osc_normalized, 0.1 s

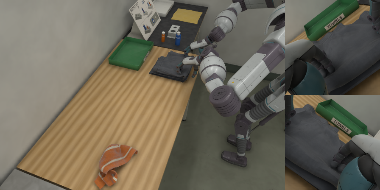R 551 -8 63, 7 1 -100, 97 21 8, 71, tips 22 12 153, 30 103 155, 6 104 155. L 527 181 64, 7 -1 -100, -100 0 -7, 70, tips 22 -13 153, 30 -103 155, 6 -103 155. Base. Camera 167 1481 1136, 34 -63 -70, -88 -48 0

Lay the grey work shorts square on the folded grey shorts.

[-0.003, 0.000, 0.047, 0.000, 0.000, 0.000, -0.20, 0.000, 0.000, 0.000, 0.000, 0.000, 0.000, 0.000, 0.000, 0.000, -0.002, 0.000, 0.045, 0.000, 0.000, 0.000, -0.19, 0.000, 0.000, 0.000, 0.000, 0.000, 0.000, 0.000, 0.000, 0.000, 0.000, 0.000, 0.000]
